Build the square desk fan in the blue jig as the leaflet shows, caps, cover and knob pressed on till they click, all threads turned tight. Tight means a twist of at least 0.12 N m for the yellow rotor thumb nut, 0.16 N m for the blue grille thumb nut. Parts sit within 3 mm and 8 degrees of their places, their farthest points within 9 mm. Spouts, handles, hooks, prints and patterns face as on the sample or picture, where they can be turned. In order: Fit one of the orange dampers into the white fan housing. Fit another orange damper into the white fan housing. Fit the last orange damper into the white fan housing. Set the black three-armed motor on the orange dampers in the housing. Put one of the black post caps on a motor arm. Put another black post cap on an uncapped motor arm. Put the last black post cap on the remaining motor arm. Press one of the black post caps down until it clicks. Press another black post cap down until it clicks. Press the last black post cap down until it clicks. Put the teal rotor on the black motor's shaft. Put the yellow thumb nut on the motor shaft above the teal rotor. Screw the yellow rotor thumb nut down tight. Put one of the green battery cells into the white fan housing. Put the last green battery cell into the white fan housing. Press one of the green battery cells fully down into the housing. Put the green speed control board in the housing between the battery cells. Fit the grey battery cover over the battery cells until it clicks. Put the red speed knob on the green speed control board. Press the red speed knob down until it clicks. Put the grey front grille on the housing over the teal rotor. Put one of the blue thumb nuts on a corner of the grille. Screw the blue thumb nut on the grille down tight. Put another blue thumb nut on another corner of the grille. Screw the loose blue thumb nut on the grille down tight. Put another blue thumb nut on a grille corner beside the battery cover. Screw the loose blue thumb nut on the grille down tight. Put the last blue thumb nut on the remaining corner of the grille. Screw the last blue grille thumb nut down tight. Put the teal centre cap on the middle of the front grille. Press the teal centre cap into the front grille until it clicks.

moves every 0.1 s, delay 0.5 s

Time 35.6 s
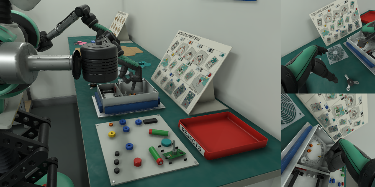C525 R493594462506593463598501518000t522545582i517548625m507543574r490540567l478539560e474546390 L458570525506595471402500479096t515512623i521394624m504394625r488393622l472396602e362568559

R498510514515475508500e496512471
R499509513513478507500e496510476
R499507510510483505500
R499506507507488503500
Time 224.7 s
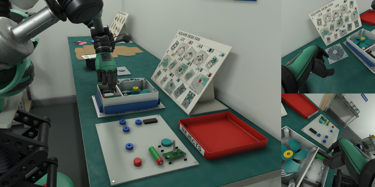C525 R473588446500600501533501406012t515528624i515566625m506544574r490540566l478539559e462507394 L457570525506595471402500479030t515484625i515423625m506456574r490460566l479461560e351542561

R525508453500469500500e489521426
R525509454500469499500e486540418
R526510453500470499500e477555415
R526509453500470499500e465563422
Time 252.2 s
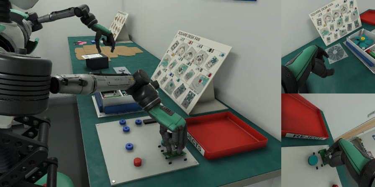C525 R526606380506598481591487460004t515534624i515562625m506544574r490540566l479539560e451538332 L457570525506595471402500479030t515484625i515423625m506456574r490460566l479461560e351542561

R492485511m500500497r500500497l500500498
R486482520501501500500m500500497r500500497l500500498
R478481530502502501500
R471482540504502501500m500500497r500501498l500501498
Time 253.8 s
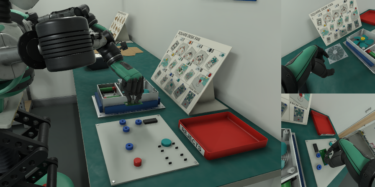C525 R492587425502600492587495452003t515535624i515561625m507545563r490541556l478541551e465527355 L457570525506595471402500479030t515484625i515423625m506456574r490460566l479461560e351543561

R478517530503502501500e502508535
R487519519502501501500e502509523
R493516510
R497511503
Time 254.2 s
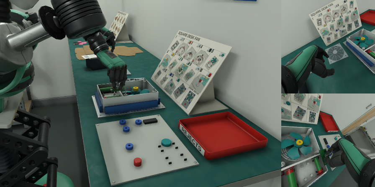C525 R477585446500600497585498448003t515535624i515561625m507545563r490543556l478541551e467514378 L457570525506595471402500479030t515484625i515423625m506456574r490460566l479461560e351543561

R499506500501500500500
hold
hold
hold
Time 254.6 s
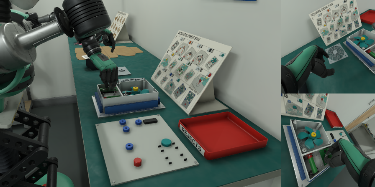C525 R469592458500600500584500446003t515535624i515561625m507545563r490543556l478541551e468517394 L457570525506595471402500479030t515484625i515423625m506456574r490460566l479461560e351542561

hold
R500500500
hold
hold
R500500500500499500500
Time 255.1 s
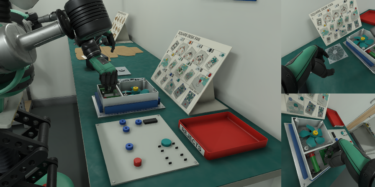C525 R468594458499600501584501446003t515535624i515561625m507545563r490543556l478541551e468518394 L457570525506595471402500479030t515484625i515423625m506456574r490460566l479461560e351543561

R499501499500497499500
R499503499499497499500
R499504499499497499500
R500505500
R500506500
R500506500
R499505500
R500503500
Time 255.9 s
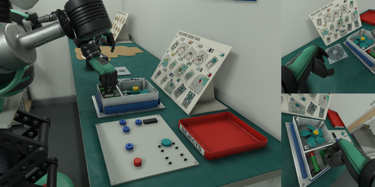C525 R468595458501600500586499449003t515535624i515561625m507545563r490543556l478541551e468518394 L457570525506595471402500479030t515484625i515423625m506456574r490460566l479461560e351543561

R500502499
hold
hold
Rt500503499i500497499
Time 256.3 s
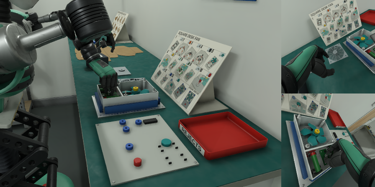C525 R468597458501600500586499450003t515535624i515561625m507545563r490543556l478541551e468519395 L457570525506595471402500479030t515484625i515423625m506456574r490460566l479461560e351543561

Rt499500500i500500501
Rt500499500i500501500
Rt500498500i500502500
Rt500498500i500503500
Rt500497500i500503500
Rt500495500i500505500
hold
Rt500495500i499505500
Rt500496501
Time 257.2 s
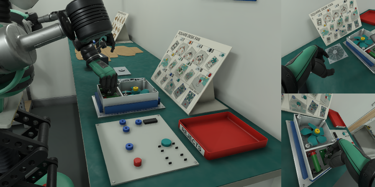C525 R468597458501600500586499450005t515534624i516562625m507545563r490543556l478541551e468519395 L457570525506595471402500479030t515484625i515423625m506456574r490460566l479461560e351543561

R500499500
R499497500i500502501m499499512r500497510l501498509
R500491500t501508498i501492499m499499510r500497509l501498507
R500485500t502519494i503481495m500500505r500499504l500499503
R500480500t500497501i500500501m500500502r500500502l500500502
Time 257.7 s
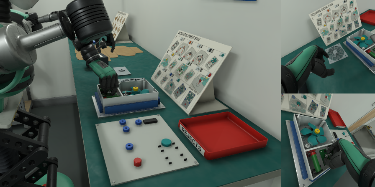C525 R468597457501600500586499450010t515530623i516566624m507545563r490543556l478541551e468519395 L457570525506595471402500479030t515484625i515423625m506456574r490460566l479461560e351543561

R500479500i499507502m500500502r500500502
R500482499t499486503i498510502r500500502e496489495
R500487499t500495501r500500501
R500493500i499501500m500500501r500500501
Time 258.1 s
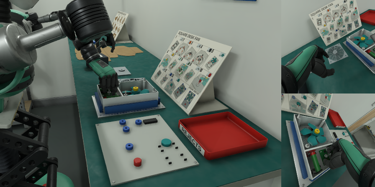C525 R468596458501600500586499450011t515529624i515568625m506543571r490540563l479539557e468519394 L457571525506595471402500479030t515484625i515423625m506456574r490460566l479461560e351543561

hold
R500499500
hold
hold
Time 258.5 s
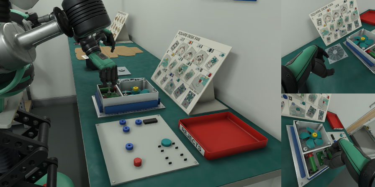C525 R468588458501600500586499450013t515527624i515566625m506544573r490540565l479539559e467515393 L457570525506595471402500479030t515484625i515423625m506456574r490460566l479461560e351543561

Lt499501500i500498500
Lt499506501i500491501
Lt500516501i500481501
Lt500523499i500477499
Lt501521497i501482497
hold
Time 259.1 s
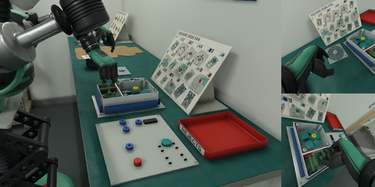C525 R468586458501600500586499450015t515526625i515568625m506544574r490540566l479539559e467514392 L457570525506595471402500479030t515484625i515423625m506456574r490460566l479461560e351543561

Lt500506499
hold
hold
hold
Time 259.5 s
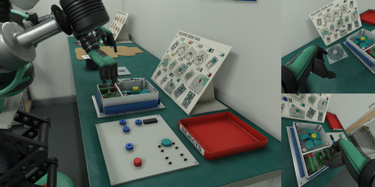C525 R468586458501600500586499450015t515526625i515568625m506544574r490540566l479539559e467514392 L457570525506595471402500479060t515503625i515400626m506456575r490460566l479461560e351543561

hold
hold
R501498498501499500500 L501503504501499500500t500492501i499503500
R503495495501497500500 L503508510502497501500t500486501i499508500
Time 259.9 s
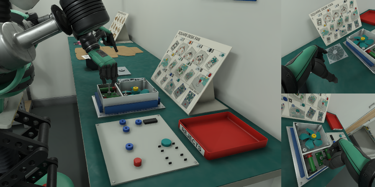C525 R468587458501600500586499450015t515526625i515568625m506544574r490540566l479539559e467514392 L457570525506595471402500479070t515512623i515399625m506456575r490460566l479461560e351543561

R508491486502493499500 L507516519503495502500t500486500i500509500
R514489476503489499500 L510522527505493502500t500489495i500506499
R522488464505484499500 L513529535507490502500t500489488i500508490
R527487455507480499500e486506415 L515534540508488503500t500489484i500510485
R530486448507477498500 L516538544509488503500t501492490i501508488
R529487444507476498500 L516538545509488503500t500495499i501506496m500500499r500500499l500500499
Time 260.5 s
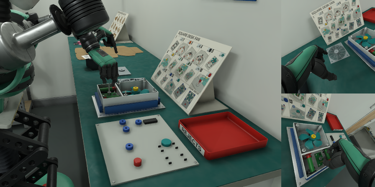C525 R469585456501600501588500452015t515526625i515568625m506544574r490540566l479539559e467514390 L458573528506596473403499476055t515501624i515406627m506456575r490460566l479461560e351543561

R528488441507476499500 L516538545509487503500t500499497i500500497m500500499r500499500l501500500
R527488440508476500500 L516536543508488503500t500498499i500502499
R525488440508476501500 L514531537507489503500t500492497i501508498m500500497r500500498l500499498
R523489441507476501500 L511525530506491503500t500501499i500500497m500500501r500501500l499500500
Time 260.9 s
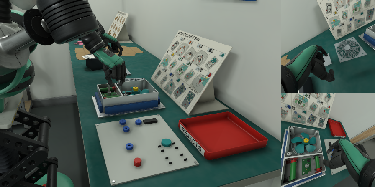C525 R478580442501600509597501475015t515526625i515568625m506544574r490540566l479539559e464515365 L463585543505598482407498463034t516486611i515419614m506456575r490460566l479461560e354544562

R520490447506479501500 L508516520505494502500t500498499i500502499m500501500l500500499
R517491456505482501500 L505509512503497501500t500504499i500497498m500500502l500500501
R513494469504487501500 L502504506t500503500i500498499
R508496480502491500500
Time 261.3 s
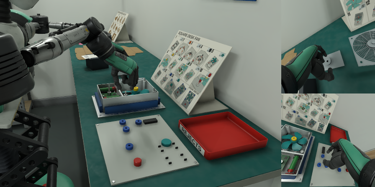C525 R489575419497598520600502509015t515526625i515568625m506544574r490540566l479539559e445531328 L470601562502600494415499448029t516483609i516422611m506456574r490459566l479461559e362545563

R504498491501496500500 Lt500502500i500498499r500499500
hold
hold
hold
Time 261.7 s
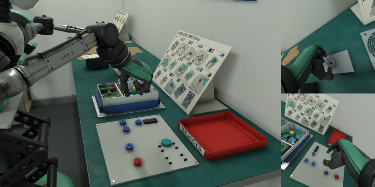C525 R497571399488595528592500538015t515526625i515568625m506544574r490540566l479539559e425547315 L472607570499600499419499442028t516483607i516424608m506456574r490460566l478461559e368546563

L499502499
L499504499
L499508499
L499511499
L499512499
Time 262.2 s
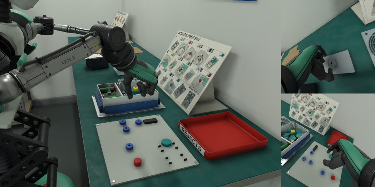C525 R498570396487595528591500541015t515526625i515568625m506544574r490540566l479539559e424547315 L472607570500600499419499442031t516484607i516422607m506456574r490460566l478461559e368546563

L500511500e502499500
L500507500
L500503500
hold
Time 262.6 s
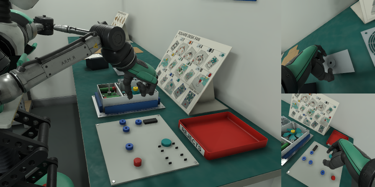C525 R498570396487595528591500541015t515526625i515568625m506544574r490540566l479539559e424547315 L472609569500600499419499442031t516484607i516422607m506456574r490460566l478461559e368547563

hold
L500501500t500496499i500505500
hold
Lt501496499
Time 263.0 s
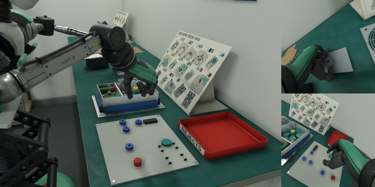C525 R498570397487595528591500541015t515526625i515568625m506544574r490540566l479539559e424547315 L472613569500600499419499442031t516484607i516422607m506456574r490460566l478461559e369547563

Lt501496500i501505501
hold
Li500505500
Lt499503500i500505500
Li501505500
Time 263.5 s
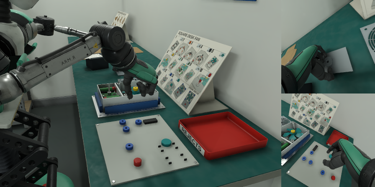C525 R498570396487595528591500541015t515526625i515568625m506544574r490540566l479539559e424547315 L472613569500600499419499442026t516482607i516425607m506456574r490460566l478461559e369547563

Li501505500
Li501505500
Li500505500
Li500505500
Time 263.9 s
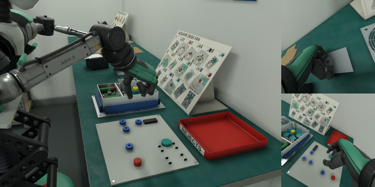C525 R498570397487595528591500541015t515526625i515568625m506544574r490540566l479539559e424547315 L472613569500600499419500442022t517479607i517428608m506456574r490460566l478461559e369547563

Li501506500
hold
Li501506499
Lt500499500i501506499
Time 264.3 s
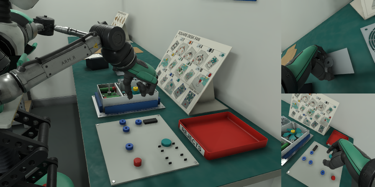C525 R498570396487595528591500541015t515526625i515568625m506544574r490540566l479539559e424547315 L472613569500600499419500442023t516482607i517432608m506456574r490460566l478461559e369547563

Li501506499
Lt500498499i500503498
Lt500495499i501505498m500500498r500500499l501500499
Lt500493498i501507496m500500497r500500497l501500497
L500500500i501507497m500500497
L500498500m500500497r500500497
L501494501m500500497r500500497l500500498
L501488500t499497498i501508497m500500497l500500498
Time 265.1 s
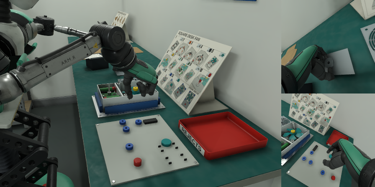C525 R498570396487595528591500541015t515526625i515568625m506544574r490540566l479539559e424547315 L472613569500600499419500442021t517482607i517435608m506456574r490460566l478461559e369547563

L500480500t499499498i501506498m500500497r500500497l500499498
L499474499t499500498i501505498m500500497l500499498
L499470500r499499499
L500469500i501505498r499498499
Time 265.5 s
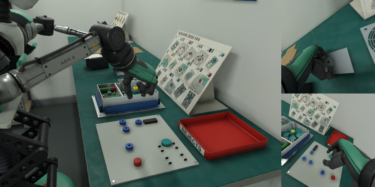C525 R498570396487595528591500541015t515526625i515568625m506544574r490540566l479539559e424547315 L472613569499600499419499442019t517479607i517434608m506456570r490460562l479461556e369547563

L500469500r500499500
L500469500
L500470496
L500472490
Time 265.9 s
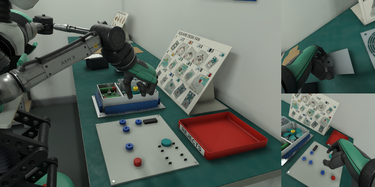C525 R498570396487595528591500541015t515526625i515568625m506544574r490540566l479539559e424547315 L472603569500600499419499442020t516480606i517434608m506456566r490460559l479459553e367545563

L499478478
L499484464e504493500
L499491451
L499495440t500498499i501505498m500500501
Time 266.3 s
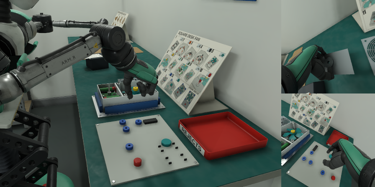C525 R498570397487595528591500541015t515526625i515568625m506544574r490540566l479539559e424547315 L472592569500600499419499442020t516480606i518434608m506456566r490459559l478459553e367544563

L498498434t500497499i501506498m500499500r500499499
L498499433t500496499m500499499l500499499
L498499433i501507497m500499498r499499498e533491494
L498499433499499500500t499495499i501508497m500500498l500499498e537489492
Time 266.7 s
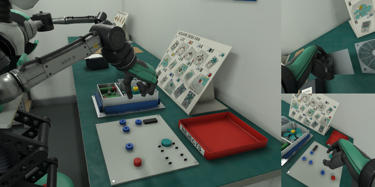C525 R498570397487595528591500541015t515526625i515568625m506544574r490540566l479539559e424547315 L472584558500600499419500442020t516480606i518434608m506456566r490459559l479459553e368542563

L498498432t499495498m500500498r500499498e543490488
L498499432e548492483
L499498432e551489477
L499498433
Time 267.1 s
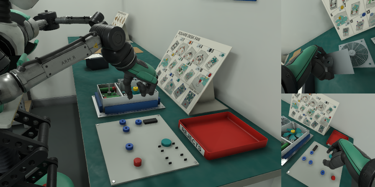C525 R498570397487595528591500541015t515526625i515568625m506544574r490540566l479539559e424547315 L471583528500600499419499442020t517480607i518434608m506455565r490458558l478459552e379539561

L498499433
L498499432
L499501436e546494457
L498504442e538493458
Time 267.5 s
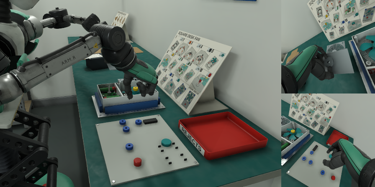C525 R498570397487595528591500541015t515526625i515568625m506544574r490540566l479539559e424547315 L470583504500600499419499441019t517479608i517433609m506455563r490457556l478458551e393536557

L498507454e527488463
L498510468e517489473
L499510482
L499510493
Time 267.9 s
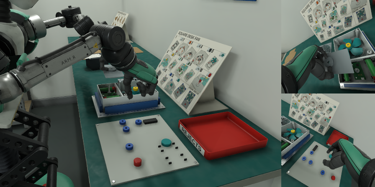C525 R498570397487595528591500541015t515526625i515568625m506544574r490540566l479539559e424547315 L470583477500600499419499441019t517479608i517433609m506455563r490457556l478458551e414533544

L500506499t499499498i502507497
Lt499500498i501506498m500500501r500500501l500500501
L500500500m500500502r500501502l501501502
hold
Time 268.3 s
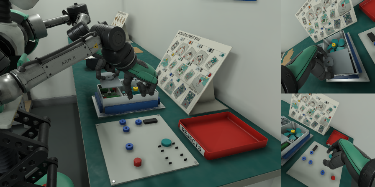C525 R498570396487595528591500541015t515526625i515568625m506544574r490540566l479539559e424547315 L469586460500600500419500441019t517478608i517433609m506455563r490457556l478458551e426529528

Lm500501502r500501502
hold
hold
L500500501500499499500
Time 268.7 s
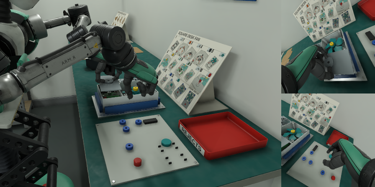C525 R498570397487595528591500541015t515526625i515568625m506544574r490540566l479539559e424547315 L469588459500600499419499441020t516480607i518434609m506455564r490457557l478458551e428530526

L500500502499498499500
L500501502498497499500
L500502502498497498500
L499504502498497498500
L499505502
L500505501
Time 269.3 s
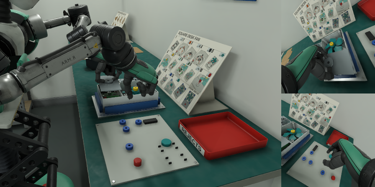C525 R498570396487595528591500541015t515526625i515568625m506544574r490540566l479539559e424547315 L469588459501600499420500440020t516480607i517434609m506456566r490458559l479459553e427530527

L500504500
L500503500
hold
hold
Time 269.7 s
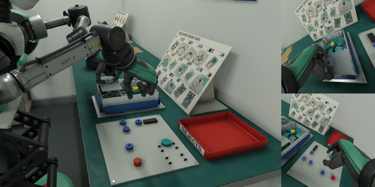C525 R498570396487595528591500541015t515526625i515568625m506544574r490540566l479539559e424547315 L469589460503600496422500437020t516480607i517434609m506456566r490458559l479459553e427531527

L499500500
hold
hold
L500501500
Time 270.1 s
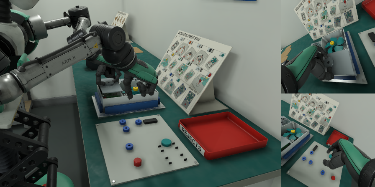C525 R498570396487595528591500541015t515526625i515568625m506544574r490540566l479539559e424547315 L469591460503600496422500437020t516480607i517434609m506456566r490458559l479459553e427532528

L500503500
L500507500
L500509500
L500509500
L500507500
L499505500
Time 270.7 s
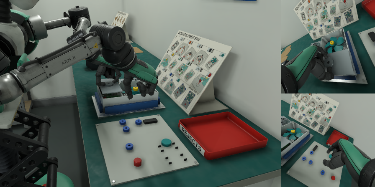C525 R498570396487595528591500541015t515526625i515568625m506544574r490540566l479539559e424547315 L469592460503600496422500437020t516480607i517434609m506456566r490458559l479459553e427532528

hold
L500501500
hold
hold
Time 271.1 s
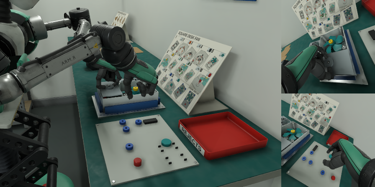C525 R498570396487595528591500541015t515526625i515568625m506544574r490540566l479539559e424547315 L469596460503600496422500437020t516480607i517434609m506456566r490458559l479459553e428534527

hold
L500500500500498500500
L499500500500497500500
L499500500500496500500
L499500500500496500500
L500500500500497500500
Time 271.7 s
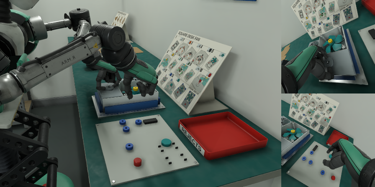C525 R498570396487595528591500541015t515526625i515568625m506544574r490540566l479539559e424547315 L469596460503600496422500437020t516480607i517434609m506456566r490458559l479459553e428535527

L500500500500497500500
hold
hold
hold
